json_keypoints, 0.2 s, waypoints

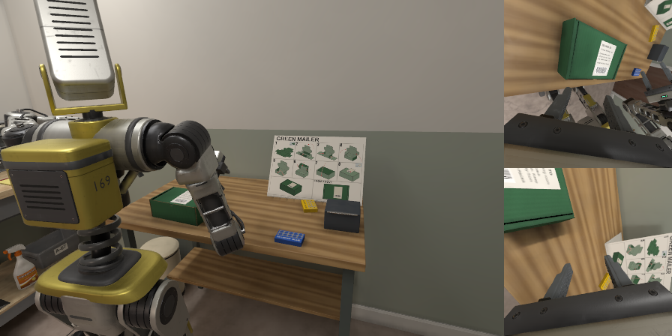R 413 -174 175, 68 -14 -72, 70 -14 69, 60. L 420 165 203, -12 -57 -81, -17 -79 59, 60. Base. Camera -500 -502 519, 93 22 -30, 22 -98 -5
{"right": {"points": [331.2, -157.1, 261.7, 384.6, -168.4, 147.6, 440.9, -180.0, 203.1]}, "left": {"points": [434.5, 234.0, 300.0, 413.3, 133.5, 226.2, 427.0, 196.8, 179.4]}, "base": [0.0, 0.0, 0.000]}

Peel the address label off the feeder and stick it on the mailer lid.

{"done": true}
